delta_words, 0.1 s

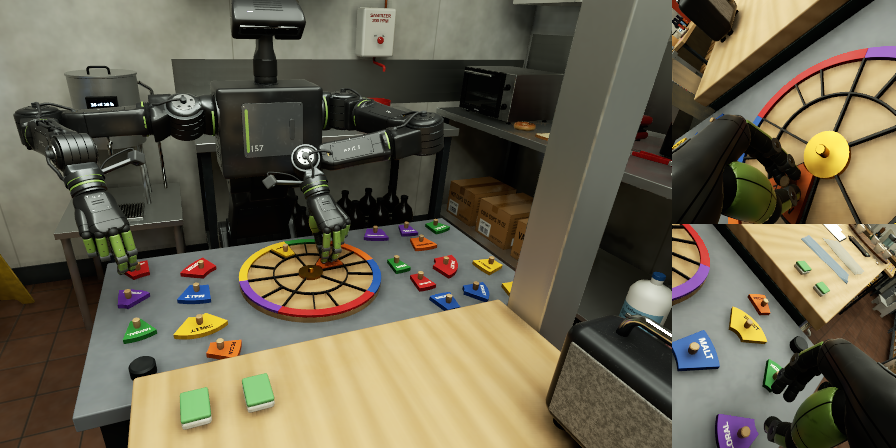R -389 423 693, 4 100 -3, 65 -5 -76, 22, tips 15 28 124, 24 65 125, 6 65 125, -10 40 66, -21 39 60. L -10 484 845, 5 100 -5, -52 6 85, 3, tips 15 -36 124, 23 -53 125, 6 -56 125, -10 -43 56, -22 -42 51. Base. Camera 522, 1 43 90, 100 -3 0

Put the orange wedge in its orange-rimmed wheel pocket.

R right 0 tipaway 0t500500500m500500500l500500499 L down 2 tipaway 0 close 3t500499499i500500500m500501499r500500500l501500500 B500500500
